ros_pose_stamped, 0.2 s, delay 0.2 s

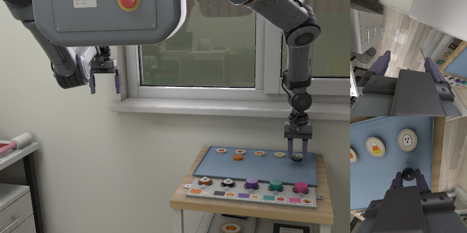R 474 -508 41, 0 0 -100, -17 -99 0, 37. L 600 228 264, 0 0 -100, 0 -100 0, 94. Base. Camera -943 -260 586, 95 13 -27, 13 -99 -4
right_pose: {position: {x: 0.4743, y: -0.5079, z: 0.0412}, orientation: {x: 0.996, y: -0.086, z: 0.002, w: 0.001}}
right_gripper: {position: 0.0370}
left_pose: {position: {x: 0.5998, y: 0.2283, z: 0.2641}, orientation: {x: 1.000, y: 0.000, z: 0.000, w: 0.001}}
left_gripper: {position: 0.0940}
base: {forward: 0.0000, left: 0.0000, turn_left: 0.000}

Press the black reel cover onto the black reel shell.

right_pose: {position: {x: 0.4177, y: -0.4330, z: 0.0505}, orientation: {x: 0.996, y: -0.086, z: 0.002, w: 0.000}}
right_gripper: {position: 0.0281}
left_pose: {position: {x: 0.5993, y: 0.2290, z: 0.2639}, orientation: {x: 1.000, y: 0.000, z: 0.000, w: 0.000}}
base: {forward: -0.0001, left: 0.0000, turn_left: 0.000}
